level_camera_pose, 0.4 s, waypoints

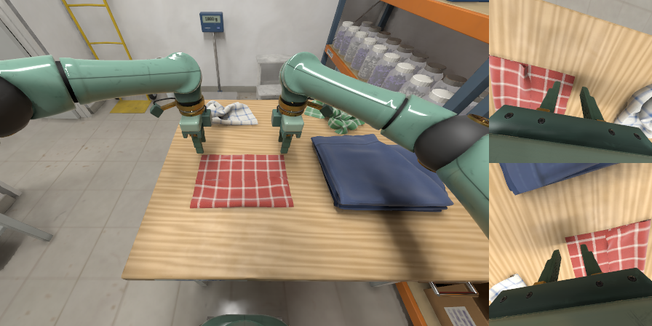R 118 388 402, 0 100 0, 1 0 -100, 38. L -134 390 403, 0 100 -1, -2 1 100, 39. Base. Head 0 50. Camera 1251, 0 77 64, 100 0 0
R530597351500600500501500400038 L467597351500600499498501600039 B500500500 E500500

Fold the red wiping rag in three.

R530601351500600500501500400034 L467601351500600499499501600034
